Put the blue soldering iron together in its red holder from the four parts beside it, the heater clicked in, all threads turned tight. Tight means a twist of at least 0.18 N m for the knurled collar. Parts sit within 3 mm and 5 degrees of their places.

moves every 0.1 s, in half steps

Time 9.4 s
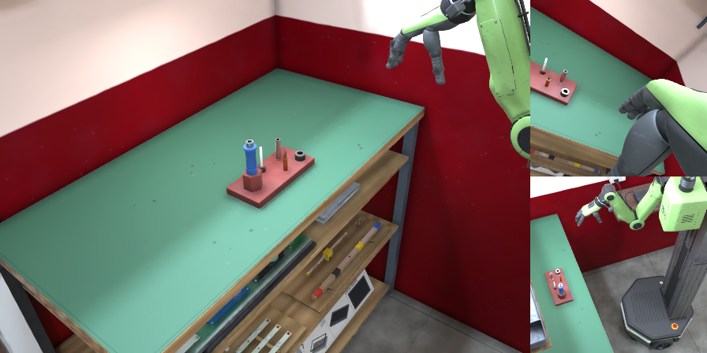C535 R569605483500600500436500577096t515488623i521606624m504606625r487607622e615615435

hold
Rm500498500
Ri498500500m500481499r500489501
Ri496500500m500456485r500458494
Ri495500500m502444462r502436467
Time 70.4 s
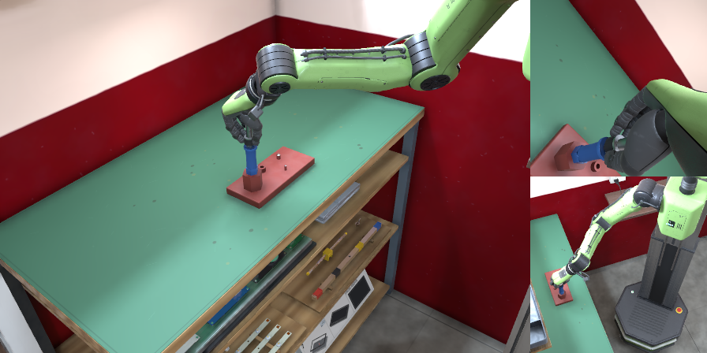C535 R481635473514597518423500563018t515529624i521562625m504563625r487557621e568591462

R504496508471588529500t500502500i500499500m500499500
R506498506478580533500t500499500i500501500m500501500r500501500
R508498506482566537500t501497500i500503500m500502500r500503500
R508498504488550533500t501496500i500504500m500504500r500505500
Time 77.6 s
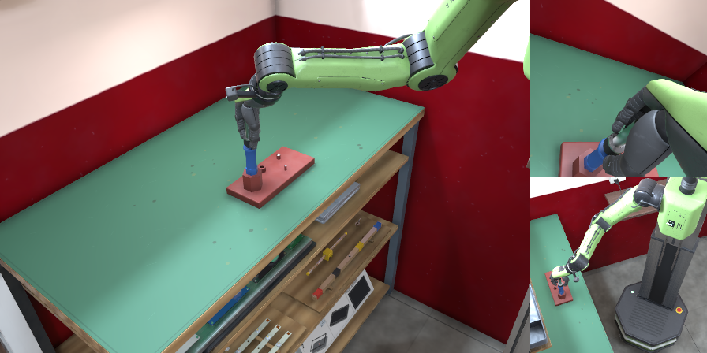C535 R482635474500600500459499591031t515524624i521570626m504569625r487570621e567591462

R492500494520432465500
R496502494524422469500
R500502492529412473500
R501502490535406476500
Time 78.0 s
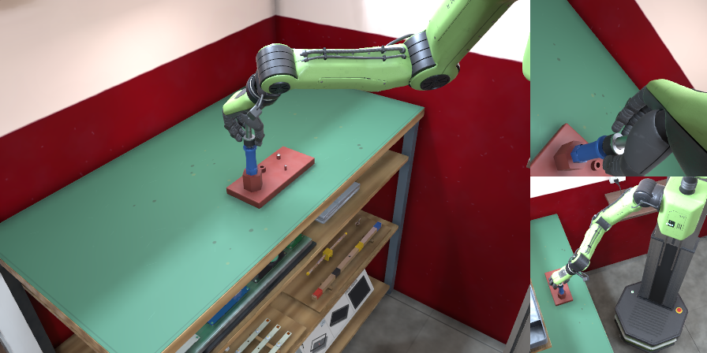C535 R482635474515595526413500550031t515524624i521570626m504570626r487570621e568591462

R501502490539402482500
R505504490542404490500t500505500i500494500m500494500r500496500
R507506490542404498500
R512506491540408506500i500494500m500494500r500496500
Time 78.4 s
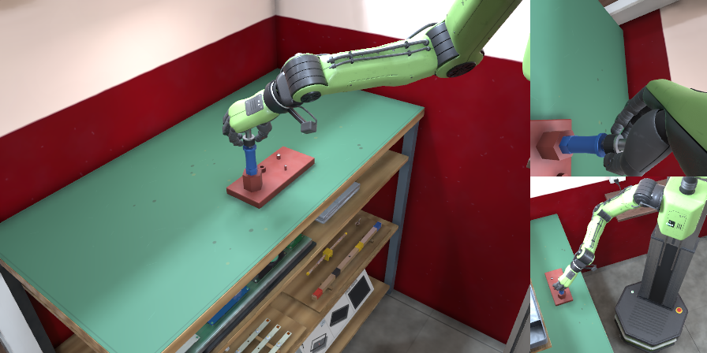C535 R482635473488581558402500479023t515527624i521565626m504565626r487567621e580588468

R514506495537412512500t500499500i500494500m500494500r500496500
R512506499531418514500i500499500m500494500r500496500
R512506501523428517500m500494499r500496500
R508504504513454511500t500508499i500496499m500499499r500492500
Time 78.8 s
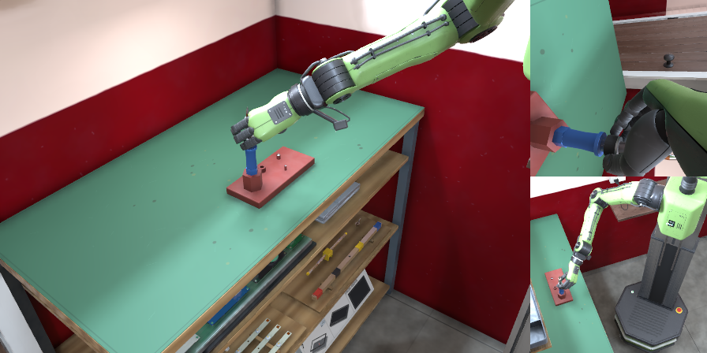C535 R482635472449565556426500432022t515525625i521564626m504561626r487563621e590576479

R500500500498506498500t501516496i500491497m500499498
R494498498483552487500t501517496m500498498
R490496497473574483500t501514496
R488494499467582486500i499490497m500496498
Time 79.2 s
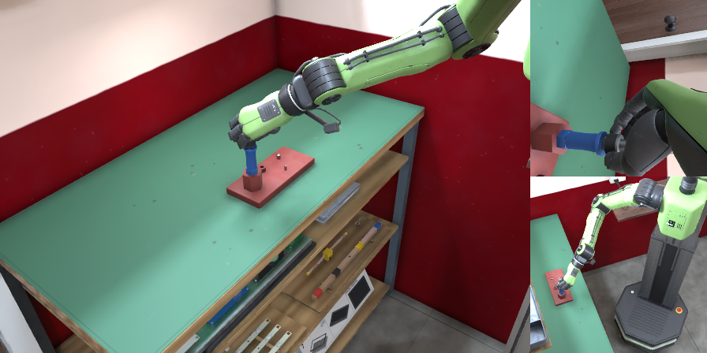C535 R482635473469573560411500454020t514528624i521563625m504562625r487556621e587582474

R486494505461588490500t502515496i499489497m500495498
R488494509458594494500t503517495i499488496
R492494508456598502500t503518495
R495494510458600510500
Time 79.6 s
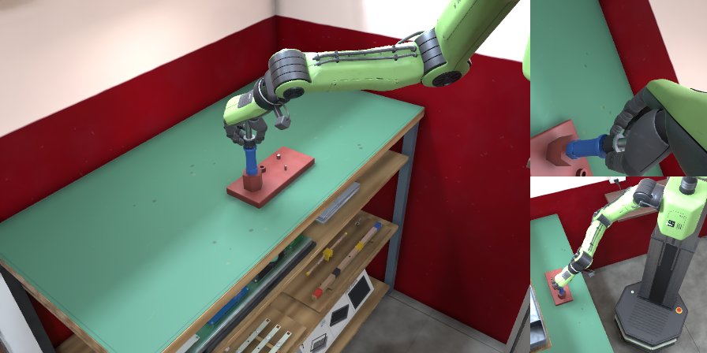C535 R482635473512592536405500531018t513529624i521563625m504561625r487556621e574590464

R499494510463596518500t504518495
R502494510467594524500
R504496508471588529500
R504496506478580533500t503510497i499493498m500497499
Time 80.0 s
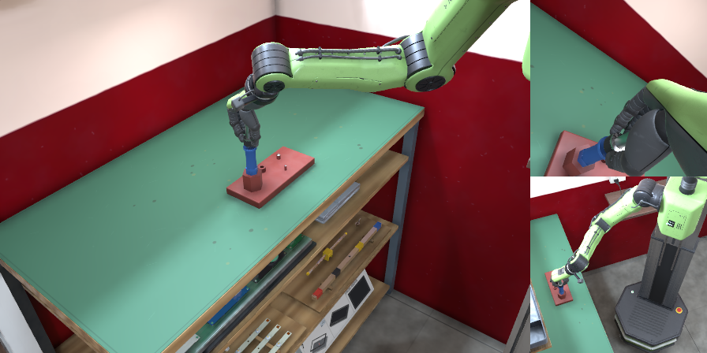C535 R482635474510599507440500580018t514529624i521563625m504561625r487556621e566591461

R506496506482568537500t500501500i500499500m500499500
R506498504489542527500t500498500i500501500m500501500r500501500
R500498500502496496500t500497500i500502500m500503500r500503500
R494500498513456471500t500497500i500503500m500504500r500505500
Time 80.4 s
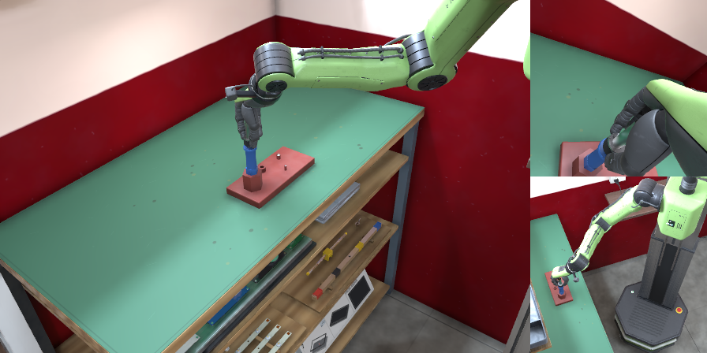C535 R482635474500600500460500591023t514526624i521565626m503563625r487558621e567591462

R492500494520432465500t500496500i500505500m500507500r500508500
R496500492524420469500t501498500r500511500
R500502492529412473500
R502502492535406476500
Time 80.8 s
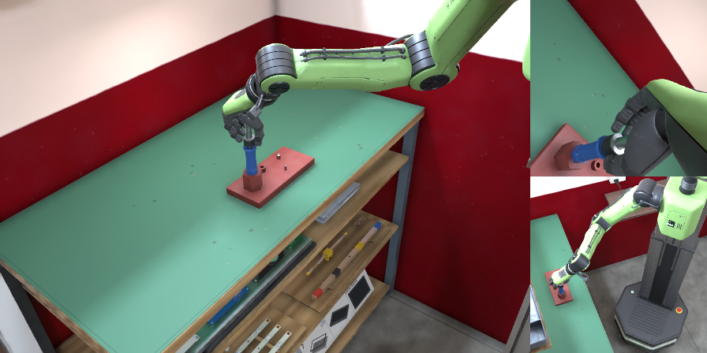C535 R482635474515595526414500550030t514524624i521570626m503569625r487569621e568591462

R503502490539402484500m501501500
R505506490542402490500t501506500i500493499m501496500r500496500
R508506492542406498500t501505500
R510506492540408506500m500496500r500496500
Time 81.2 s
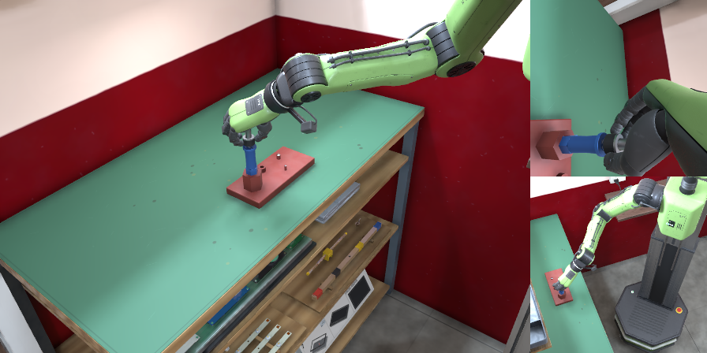C535 R482635473488581558402500479023t515527624i522565625m504566625r487566621e580588468

R512506495537412512500t500498500i499500500m500496500r500496500
R514506499531420514500m500496500r500496500
R512506501523428517500m500496500r500496500
R508504502513452511500m500495500r500496500
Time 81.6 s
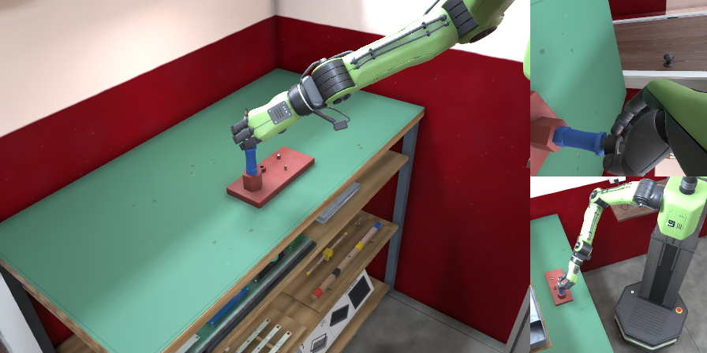C535 R483635473446564554429500429023t515525624i521565625m504562625r487562621e590576479

R500500500498506498500t500502500m499500500r500497500
R492498498483552487500t501509498i500496499m500499499
R490496497473574483500t501510498
R488494499467582486500i500495499m501498499
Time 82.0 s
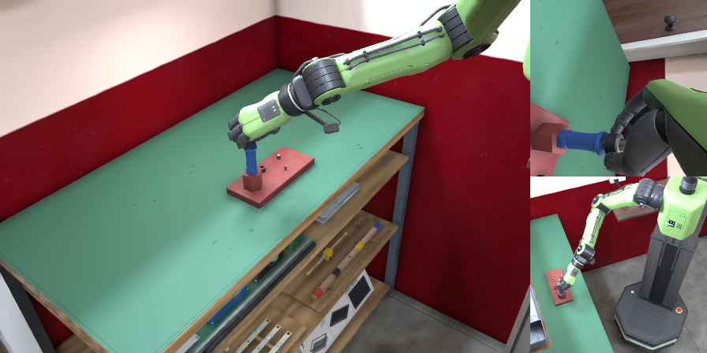C535 R482635473474576560408500461021t515527624i521564625m504562625r487559621e587582474

R488494503461588490500t501509498i500494499m500497499
R488494507458594494500t502511497i500493498m500496498
R492494508456598502500t502513497i500492498
R495494510458598510500t503515496i500491497m500496499
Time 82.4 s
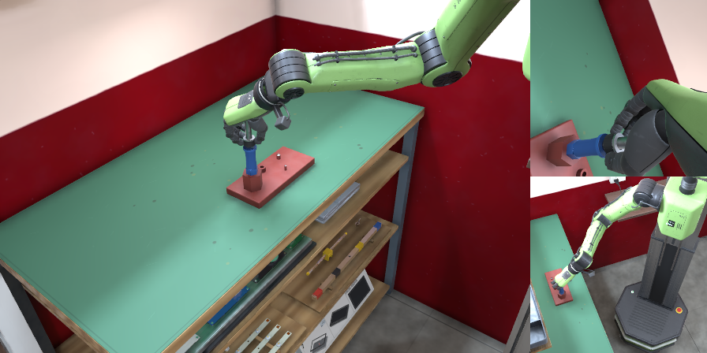C535 R482635473512593536405500531019t514528624i521564625m504561624r487559621e574590464

R499494510463596518500t503516495
R501494510467594524500t502510497i499494498m500498499
R504496510471588529500t500501500i499499500m500500499
R504496508478580533500t500498500i500501500m500502500r500501500
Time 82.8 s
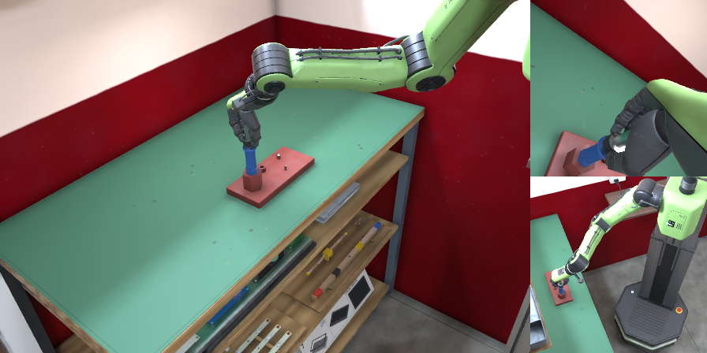C535 R482635474507600505446500584020t513528624i521565625m504561624r487559621e566591461

R506496506482568537500t500496500i500502500m500503500r500503500
R508498504486550533500t501496500i500504500m500504500r500505500
R506500502493526516500
Rt500499500i500503500m500504500r500505500
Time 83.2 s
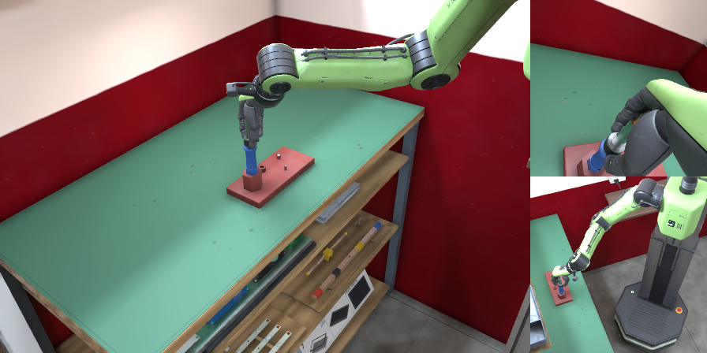C535 R482635474489599497474500596027t514524624i521568625m504565624r487564621e568591462

R498500500500500500500t501500500m500504501r500506500
Rr500506500
R500500500504492494500
R498500500509470480500t500500501
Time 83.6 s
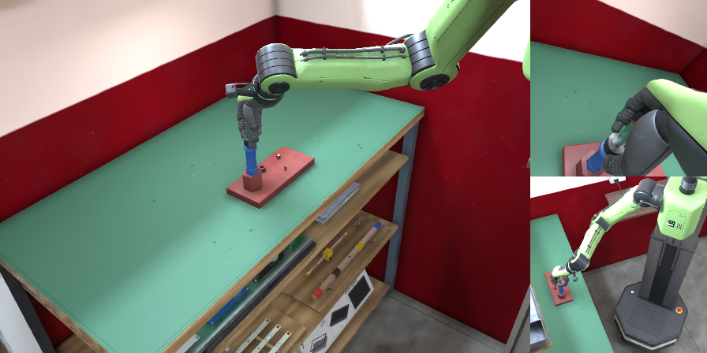C535 R482635474491600497471500596030t515524624i521569625m504569625r487570621e568591462

R494500496514448467500m500501500
R492500494520432465500
R494500494524422469500
R498500492529412473500
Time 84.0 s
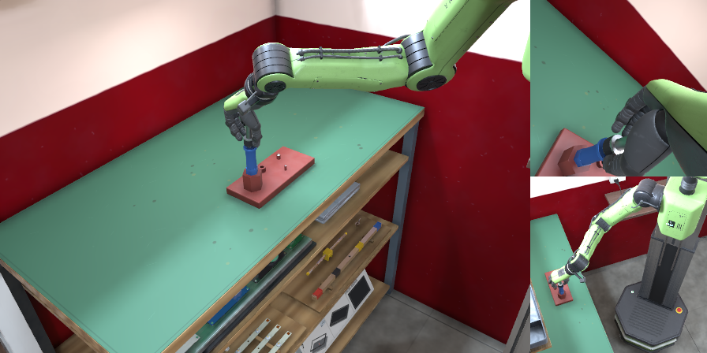C535 R481635474513598513430499571030t515524625i521569625m504570625r487570621e567591462

R501502490535406476500
R503504490539404484500
R505506490542402490500t500506500i500495500m500496500r500496500
R510506492544404498500
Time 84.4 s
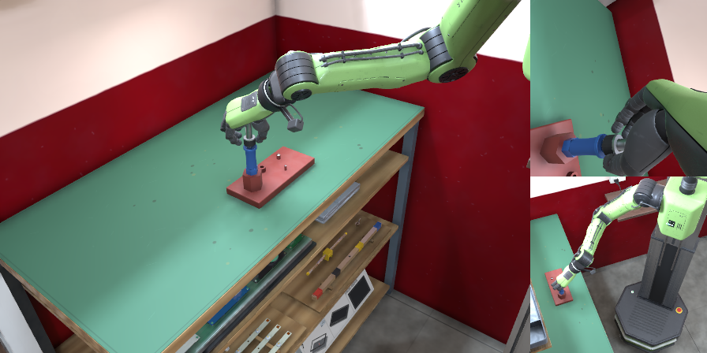C535 R482635473502587549400500506029t515525625i521569625m504569625r487570621e576589466

R512506491542408506500t500506500i500495500m500496500r500496500
R512506495537414512500t500501499m500496500r500496500
R512506497529420515500i500500499m500496501r500496500
R510506501523426517500m500496500r500496500
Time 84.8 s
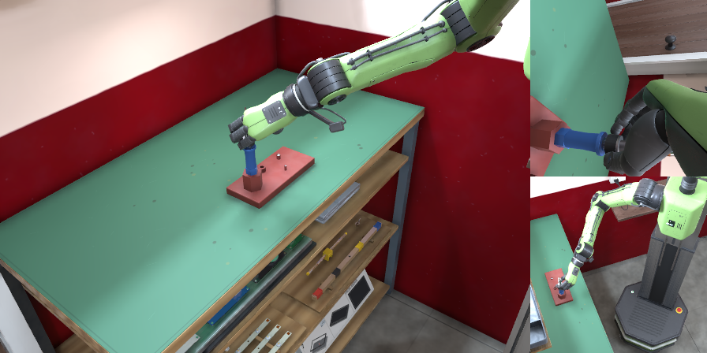C535 R482635473459569559418500443022t515527625i521565625m504564625r487564621e589579476

R508504504515454511500t500504499i500498499m500500499r500495500
R500500500498506498500t501511497i500493499m501499498
R492498496483550487500t501518495i499490498m501497498
R488494497473574483500t501519494i499489497m501495498
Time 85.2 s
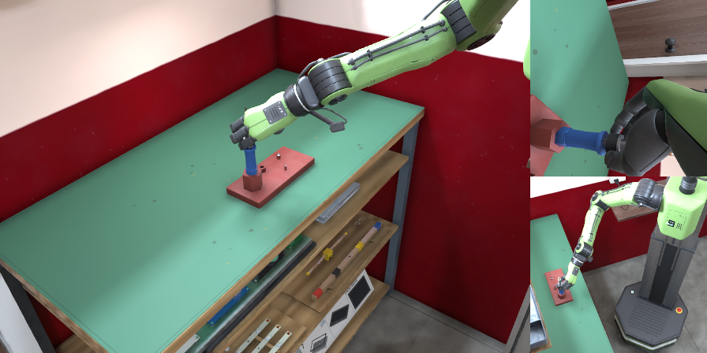C535 R482635473463571560415500447020t515530624i521564625m504564625r487559621e589578477

R488494501467582486500t502518495
R488494505461588490500
R488494507458594496500
R490494508456598502500i500489497
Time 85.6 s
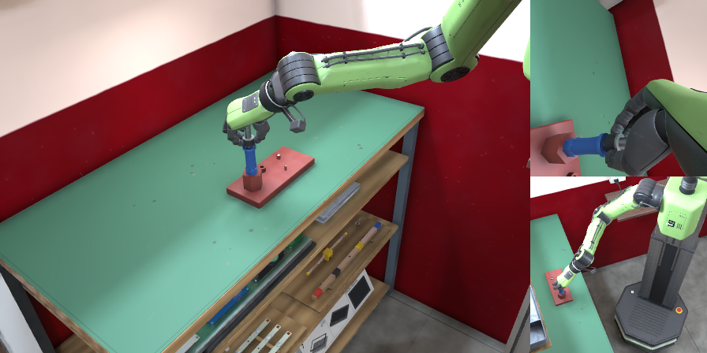C535 R482635473501587549400499503019t515530624i521564625m504564625r487559621e577589466

R495494510458598510500
R499494510463596518500
R501496510467594524500
R504496510471588529500
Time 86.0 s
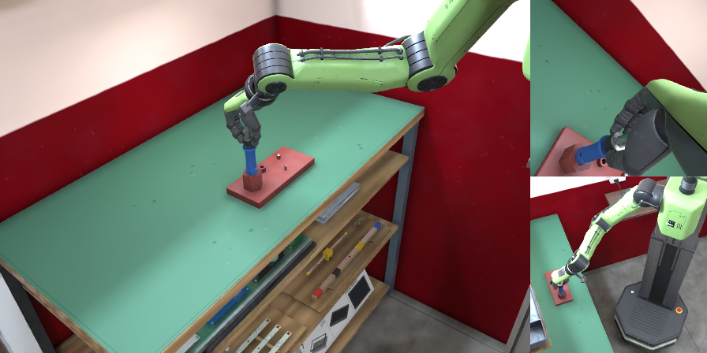C535 R482635473512599510434500575018t514531624i522564625m504564624r487559621e567591462

R506496508478578533500t502510497i499493498m500497499
R506498506482566537500t501502500i500499500m500499500
R504498504489542527500t500499500i500501500m500501500r500501500
R500498500502496496500t500498500i500503500m500503500r500503500
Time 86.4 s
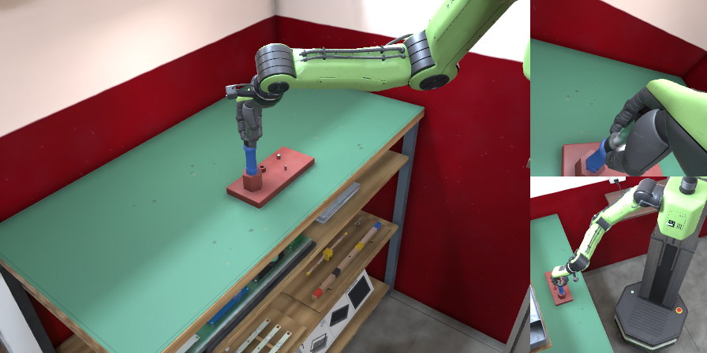C535 R482635474493600498467499595021t514529624i522565626m504564625r487560621e568591462

R494500498513456471500t500497500i500504500m500504500r500505500
R492502496520432465500t500497500i500504500m500504500
R496502494524420467500m500502500
R500500492529412473500
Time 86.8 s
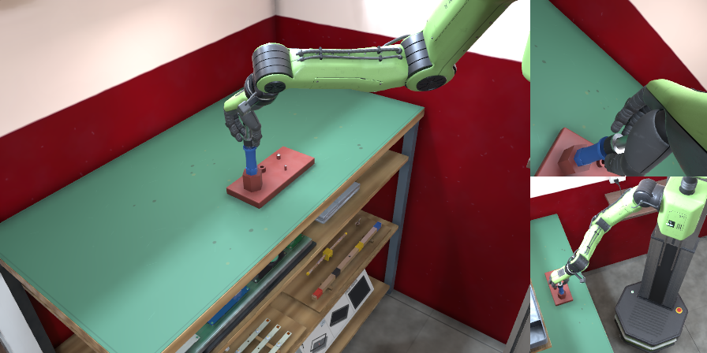C535 R481635474514597517424500565028t514526624i522570626m504568624r487564621e567591462

R501500490533406478500t501499500r500505500
R503502488539404484500t501499500r500506500
R505506490542404490500t501505500i499494500m500497501r500496500
R508506492544404498500t501505500r500496500
